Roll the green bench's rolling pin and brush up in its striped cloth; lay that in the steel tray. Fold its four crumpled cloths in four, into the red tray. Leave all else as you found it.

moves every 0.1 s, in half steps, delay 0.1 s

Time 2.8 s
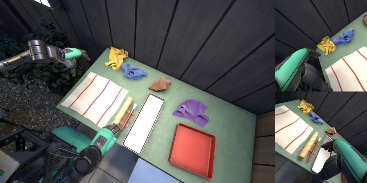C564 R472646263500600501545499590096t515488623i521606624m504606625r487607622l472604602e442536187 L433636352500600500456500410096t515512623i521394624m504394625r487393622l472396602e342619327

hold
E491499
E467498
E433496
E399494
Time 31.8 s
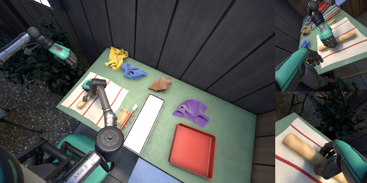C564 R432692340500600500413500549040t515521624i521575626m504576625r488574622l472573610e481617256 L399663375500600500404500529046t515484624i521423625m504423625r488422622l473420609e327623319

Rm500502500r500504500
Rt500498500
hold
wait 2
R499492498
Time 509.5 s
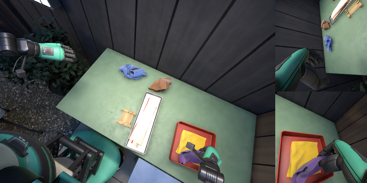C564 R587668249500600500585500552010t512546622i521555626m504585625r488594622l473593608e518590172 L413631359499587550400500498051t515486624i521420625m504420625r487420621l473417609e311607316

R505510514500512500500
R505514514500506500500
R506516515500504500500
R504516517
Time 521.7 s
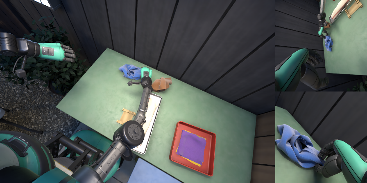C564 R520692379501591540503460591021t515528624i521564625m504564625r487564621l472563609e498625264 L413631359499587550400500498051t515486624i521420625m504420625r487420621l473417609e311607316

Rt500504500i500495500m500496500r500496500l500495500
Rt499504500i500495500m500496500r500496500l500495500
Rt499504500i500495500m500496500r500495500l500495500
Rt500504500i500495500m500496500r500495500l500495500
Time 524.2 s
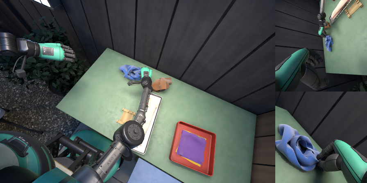C564 R520692379501591540503460591000t514540625i526547625m505551626r487547622l472549609e498625264 L413631359499587550400500498051t515486624i521420625m504420625r487420621l473417609e311607316

R496488501
R496478501
R493474500
R489470498
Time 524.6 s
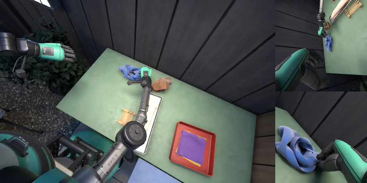C564 R519690379501591541503459591000t514540625i526547625m505551627r487547622l472549609e501623262 L413631359499587550400500498051t515486624i521420625m504420625r487420621l473417609e311607316

R484466498
R487464499
R487464499
R489466498
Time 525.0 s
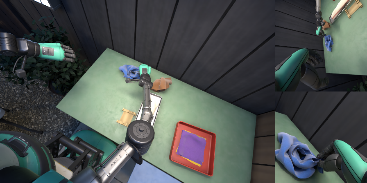C564 R516683379501591541502459591000t514540625i526547625m505551626r487547622l472549609e508614262 L413631359499587550400500498051t515486624i521420625m504420625r487420621l473417609e311607316

R493470497e506430520
R495480496499502498500e502454513
R496486498e500472507
Re499488506
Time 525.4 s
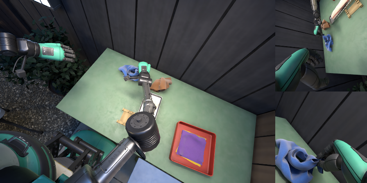C564 R515677379501591541503459591000t514540625i526547625m505551627r487547622l472549609e510600265 L413631359499587550400500498051t515486624i521420625m504420625r487420621l473417609e311607316

R497498499
R498498501498500501500
hold
hold
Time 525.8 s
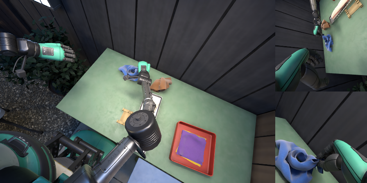C564 R514676379502591541503459591000t514540625i526547625m505551627r487547622l472549609e509598266 L413631359499587550400500498051t515486624i521420625m504420625r487420621l473417609e311607316

hold
R497500499497496499500
R496498501494492499500
R494496502493488500500
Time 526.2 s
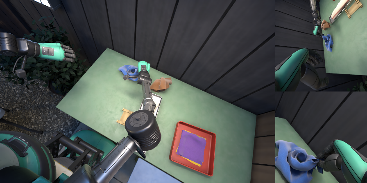C564 R514676379501592540502460592000t514540625i526547625m505551627r487547622l472549609e509599265 L413631359499587550400500498051t515486624i521420625m504420625r487420621l473417609e311607316

R491492501490486500500
R490486500487482499500
R487478502484480498500
R483478500483478500500
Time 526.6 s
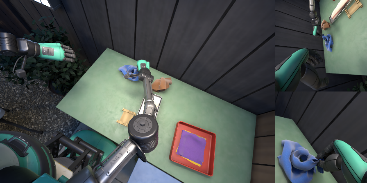C564 R512675379498594533493467594000t514540625i526547625m505551627r487547622l472549609e510604264 L413631359499587550400500498051t515486624i521420625m504420625r487420621l473417609e311607316

R480474499484478498500
R481472496487482499500
R481466496492488498500
R481456494494492499500
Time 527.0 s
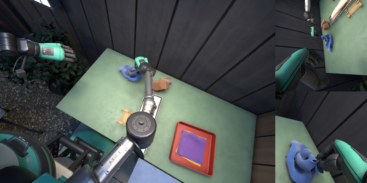C564 R508670378495597522479478595000t514540625i526547625m505551627r487547622l472549609e508604266 L413631359499587550400500498051t515486624i521420625m504420625r487420621l473417609e311607316

R480448492497494499500
R478442489498494501500
R478436489498496501500
R477432487497496499500
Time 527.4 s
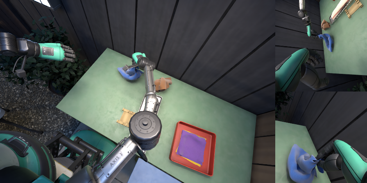C564 R504660377495598519473480594000t514540625i526547625m505551627r487547622l472549609e511597264 L413631359499587550400500498051t515486624i521420625m504420625r487420621l473417609e311607316

R477430487497494499500
R475434485497494499500e511452488
R477436484497496499500
R475438485
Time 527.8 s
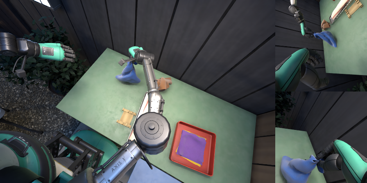C564 R499646374495598518470481594000t514540625i526547625m505551627r487547622l472549609e515587261 L413631359499587550400500498051t515486624i521420625m504420625r487420621l473417609e311607316

R477440484
R477440484
R476440482
R476438482e504460485
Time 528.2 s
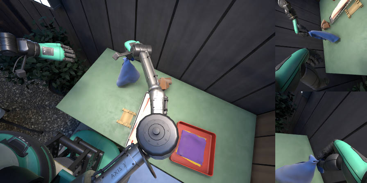C564 R494634371495598517469482593000t514540625i526547625m505551627r487547622l472549609e516579258 L413631359499587550400500498051t515486624i521420625m504420625r487420621l473417609e311607316

R474438484e500458486
R475440481e502464484
R475438481e500462483
R475446478
